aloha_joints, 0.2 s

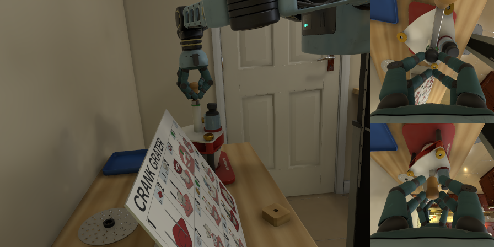R joints 113 60 -125 107 -55 53 30, 459 -171 270, 1 53 -85, -100 2 0, 23, tips 19 -20 131, 19 20 131, -19 21 131, -19 -20 131. L joints 84 7 -86 81 -97 92 -97, 458 -46 258, 0 0 -100, -99 -16 0, 21, tips 18 17 131, 19 -20 131, -19 -6 127, -19 6 126. Torso joints 811. Base. Camera 485 810 414, 2 -96 -27, -99 1 -10
[1.465, 0.116, -1.508, 1.414, -1.686, 1.602, -1.692, 0.18, 0.018, 0.017, 0.131, 0.019, -0.020, 0.131, -0.019, -0.006, 0.127, -0.019, 0.006, 0.126, 1.966, 1.052, -2.175, 1.872, -0.962, 0.926, 0.530, 0.21, 0.019, -0.020, 0.131, 0.019, 0.020, 0.131, -0.019, 0.021, 0.131, -0.019, -0.020, 0.131, 0.811, 0.000, 0.000, 0.000]

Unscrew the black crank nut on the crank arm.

[1.444, 0.106, -1.488, 1.442, -1.708, 1.623, -0.969, 0.05, 0.018, 0.002, 0.125, 0.019, 0.000, 0.123, -0.019, 0.001, 0.123, -0.019, 0.000, 0.123, 1.964, 1.049, -2.176, 1.871, -0.963, 0.923, 0.530, 0.21, 0.019, -0.020, 0.131, 0.019, 0.020, 0.131, -0.019, 0.002, 0.125, -0.019, -0.003, 0.124, 0.812, 0.000, 0.000, 0.000]
